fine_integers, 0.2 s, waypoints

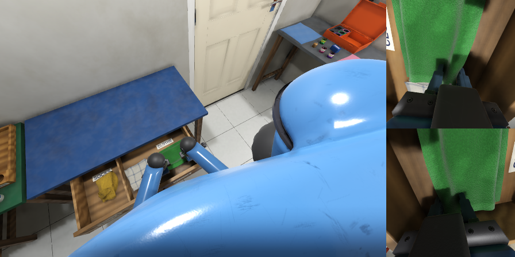R 334 -137 687, 7 0 -100, 100 -1 7, 40. L 335 18 688, 8 0 -100, -100 0 -8, 33. Base. Camera 86 -32 1543, 41 -23 -88, -50 -87 0
33404,-13733,68686,21911,21792,755,3977,33478,1786,68762,-21864,21811,-839,3348,0,0,0

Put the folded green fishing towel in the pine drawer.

33466,-13741,68628,21906,21820,719,5958,33576,1819,68660,-21817,21788,-811,6029,-38,1,-1
